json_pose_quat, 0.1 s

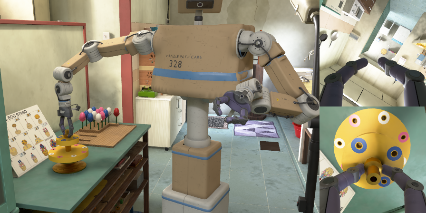R 250 -612 181, 1 2 -100, 18 98 2, 22, tips 0 -19 146, 0 20 146. L 518 326 467, 99 4 -14, -10 85 -52, 16, tips 0 16 146, 0 -16 147. Base. Camera 1327 635 691, -82 -52 -23, -54 84 -1
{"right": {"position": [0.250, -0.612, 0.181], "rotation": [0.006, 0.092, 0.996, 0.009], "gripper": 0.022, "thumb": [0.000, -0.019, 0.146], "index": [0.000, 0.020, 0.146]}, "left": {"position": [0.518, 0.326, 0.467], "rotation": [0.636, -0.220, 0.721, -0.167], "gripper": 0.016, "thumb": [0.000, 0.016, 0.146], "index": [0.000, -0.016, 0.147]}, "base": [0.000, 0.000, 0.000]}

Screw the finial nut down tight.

{"right": {"position": [0.248, -0.611, 0.181], "rotation": [0.006, 0.321, 0.947, 0.009], "gripper": 0.008, "thumb": [0.000, 0.013, 0.128], "index": [0.000, -0.024, 0.118]}, "left": {"position": [0.517, 0.327, 0.467], "thumb": [0.000, 0.017, 0.146]}}
